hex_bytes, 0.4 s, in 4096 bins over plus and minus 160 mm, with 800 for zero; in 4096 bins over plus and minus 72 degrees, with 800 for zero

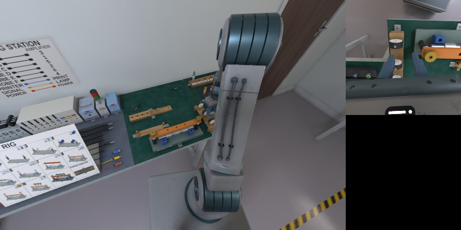R 221 599 500, 0 100 0, -88 0 -47, 36. Base. Head -9 52. Camera 773, 0 78 62, 100 0 0

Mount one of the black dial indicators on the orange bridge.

82E77483B8017FF334AB9800800800800800
